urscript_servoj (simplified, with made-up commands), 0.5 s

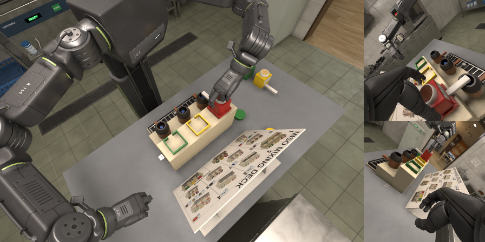R joints 83 83 -91 82 127 -72 -79, 448 -449 201, 0 0 -100, 34 94 0, 22, tips 13 22 104, 20 57 105, 6 56 105, -9 34 55, -18 33 50. L joints 78 29 -77 97 104 -69 -42, 457 -11 237, 0 0 -100, 26 97 0, 75, tips 13 5 105, 20 -83 105, 5 -83 106, -8 -34 54, -18 -34 48. Torso joints 750. Base. Camera 607 -358 750, -35 33 -88, 80 60 -10
right: servoj([1.4440, 1.4483, -1.5906, 1.4364, 2.2188, -1.2497, -1.3874])
right: rq_move(186)
right: set_thumb([0.013, 0.022, 0.104])
right: set_index([0.020, 0.057, 0.105])
right: set_middle([0.006, 0.056, 0.105])
right: set_ring([-0.009, 0.034, 0.055])
right: set_little([-0.018, 0.033, 0.050])
left: servoj([1.3587, 0.5043, -1.3412, 1.6894, 1.8164, -1.2100, -0.7295])
left: rq_move(19)
left: set_thumb([0.013, 0.005, 0.105])
left: set_index([0.020, -0.083, 0.105])
left: set_middle([0.005, -0.083, 0.106])
left: set_ring([-0.008, -0.034, 0.054])
left: set_little([-0.018, -0.034, 0.048])
set_torso([0.750])
set_base([0.000, 0.000, 0.0000])

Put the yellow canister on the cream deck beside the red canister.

right: servoj([1.4406, 1.4479, -1.5927, 1.4380, 2.2191, -1.2439, -1.3892])
right: set_little([-0.018, 0.033, 0.049])
left: servoj([1.4973, 0.7132, -1.4010, 1.8877, 1.7240, -1.0769, -0.2849])
left: rq_move(18)
left: set_ring([-0.008, -0.034, 0.055])
left: set_little([-0.018, -0.034, 0.049])
set_torso([0.752])
set_base([0.000, 0.000, 0.0003])
